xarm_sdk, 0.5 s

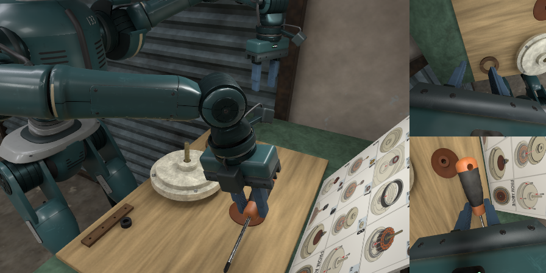R 637 -96 968, 23 19 -95, 97 1 23, 27. L 502 287 1045, 0 0 -100, -42 -91 0, 48. Base. Camera 759 -464 1318, -44 75 -49, 86 51 0
right.set_servo_cartesian([636.6, -95.6, 967.7, 166.3, -10.8, 93.0])
right.set_gripper_position(208)
left.set_servo_cartesian([502.4, 287.5, 1045.0, 179.9, 0.0, -25.0])
left.set_gripper_position(370)
base.move(0.0, 0.0, 0.0)

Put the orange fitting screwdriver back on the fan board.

right.set_servo_cartesian([678.3, -132.3, 874.2, 165.3, -2.4, 92.8])
right.set_gripper_position(12)
left.set_servo_cartesian([502.8, 288.1, 1045.2, 179.9, -0.1, -25.5])
